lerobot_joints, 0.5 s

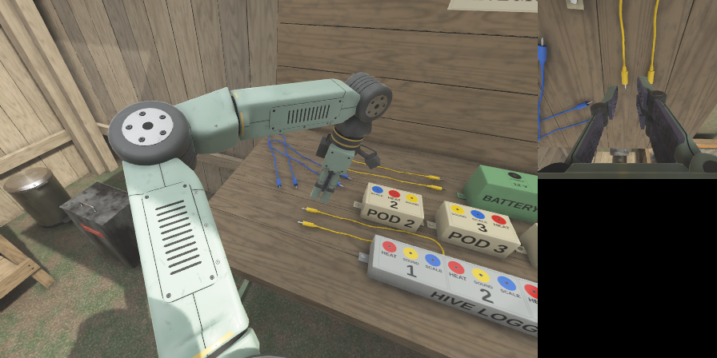R joints -34 113 84 103 72 98 39, 680 -136 95, 5 16 -99, -94 34 1, 26. Torso joints 611. Base. Head 0 40. Camera 241 0 501, 76 0 -64, 0 -100 0
{"j1.pos": -33.7, "j2.pos": 113.1, "j3.pos": 84.3, "j4.pos": 103.5, "j5.pos": 72.0, "j6.pos": 97.9, "j7.pos": 39.4, "grip.pos": 21, "t1.pos": 611.4, "forward.pos": 0.0, "left.pos": 0.0, "turn_left.pos": 0.0, "pan.pos": 0.0, "tilt.pos": 40.1}

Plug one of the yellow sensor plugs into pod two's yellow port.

{"j1.pos": -33.1, "j2.pos": 112.7, "j3.pos": 85.3, "j4.pos": 103.2, "j5.pos": 72.8, "j6.pos": 97.1, "j7.pos": 37.9, "grip.pos": 21, "t1.pos": 611.4, "forward.pos": 0.0, "left.pos": 0.0, "turn_left.pos": 0.0, "pan.pos": 0.0, "tilt.pos": 40.1}
